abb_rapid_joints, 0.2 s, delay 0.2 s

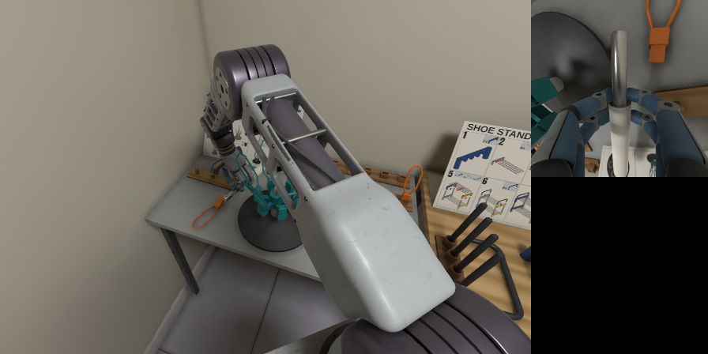R joints -7 69 67 -13 57 -20, 892 36 34, -18 -21 -96, 79 55 -27, 10, tips 19 -12 145, 18 14 145, -18 21 145, -18 -20 145. Torso joints 483. Base. Head -19 44. Camera 252 163 698, 68 -23 -69, -32 -95 0
MoveAbsJ [-7.3,68.9,67.1,-12.9,56.9,-19.6], vmax, fine, tool0;
g_MoveTo 10.2;
Set_thumb [18.9,-12.2,145.4];
Set_index [18.4,14.0,145.1];
Set_middle [-18.4,20.6,145.2];
Set_ring [-18.4,-20.0,145.2];
Set_torso [483.0];
Set_base [0.0,0.0,0.0];
Set_head [-18.9,44.0];

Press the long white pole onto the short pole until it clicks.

MoveAbsJ [-5.0,64.8,63.9,-1.1,63.6,-26.7], vmax, fine, tool0;
g_MoveTo 0.0;
Set_thumb [18.8,21.7,122.4];
Set_index [18.4,-34.1,108.3];
Set_middle [-18.4,-28.4,112.4];
Set_ring [-18.4,27.9,111.9];
Set_base [-0.1,-0.1,0.0];
